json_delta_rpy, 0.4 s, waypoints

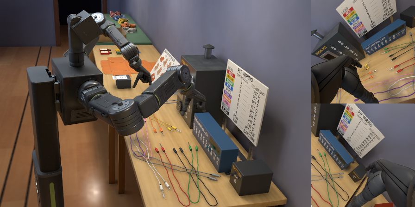R 433 -369 399, 0 0 -100, 100 0 0, 61, tips 13 -11 103, 13 89 104, 5 36 63, -8 33 56, -18 32 50. L 410 93 335, -14 -5 -99, -99 -1 14, 58, tips 13 9 104, 13 -87 104, 5 -36 62, -8 -33 56, -18 -33 50. Base. Camera -262 -1396 994, 41 81 -42, 90 -43 5

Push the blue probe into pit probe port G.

{"right": {"position": {"x": 0.3, "y": 1.3, "z": 0.3}, "rotation": {"roll": -0.2, "pitch": 0.0, "yaw": 0.0}, "thumb": {"thumb_x": -0.2, "thumb_y": 0.3, "thumb_z": 0.1}, "index": {"index_x": -0.1, "index_y": 0.2, "index_z": 0.3}, "middle": {"middle_x": 0.0, "middle_y": 0.0, "middle_z": -0.1}, "ring": {"ring_x": -0.1, "ring_y": 0.1, "ring_z": 0.7}, "little": {"little_x": 0.1, "little_y": 0.8, "little_z": 0.1}}, "left": {"position": {"x": 17.1, "y": 97.7, "z": -45.8}, "rotation": {"roll": -2.7, "pitch": 8.5, "yaw": -2.5}, "grip": 0.37, "thumb": {"thumb_x": 0.1, "thumb_y": -19.0, "thumb_z": -13.6}, "index": {"index_x": 0.0, "index_y": 20.7, "index_z": -13.3}, "middle": {"middle_x": 0.0, "middle_y": 0.0, "middle_z": -0.1}, "ring": {"ring_x": -0.1, "ring_y": -0.4, "ring_z": 0.0}, "little": {"little_x": -0.4, "little_y": -0.2, "little_z": 0.8}}}
